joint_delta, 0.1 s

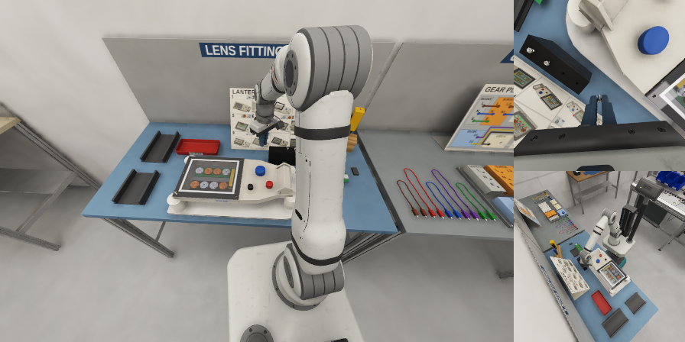R joints -3 22 104 1 53 -31, 568 30 128, 1 1 -100, -56 83 1, 8. Torso joints 480. Base. Head -8 51. Camera -1 139 641, 62 -9 -78, -14 -99 0

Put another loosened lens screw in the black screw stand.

R565504498495499438492 B500500500
